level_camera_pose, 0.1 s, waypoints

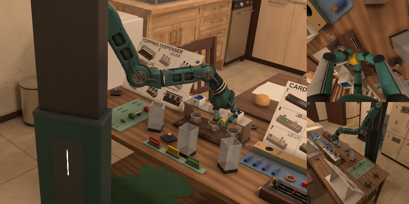R 325 761 1421, 10 99 12, -98 8 20, 17, tips 0 -22 152, 5 3 148, -21 12 152. Base. Camera 883, 2 43 90, 100 -6 0
R581690605510599512402508520017t500500500i500500500m500500500 B500500500

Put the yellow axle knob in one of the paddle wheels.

R581690605510599512402507521003t499517492i490495494m519484489
